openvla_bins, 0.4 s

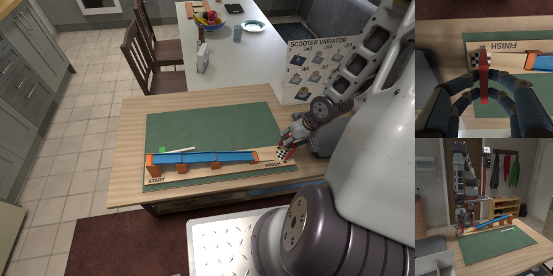R 328 15 727, -3 41 91, -99 11 -9, 7, tips 18 -11 145, 18 12 145, -18 12 146, -18 -12 146. Base. Head -8 55. Camera 736, 0 -57 -82

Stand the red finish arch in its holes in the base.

128 131 130 128 128 128 0 128 128 128 128 128 128 128 128 128 128 128 128 128 128 128 128 128
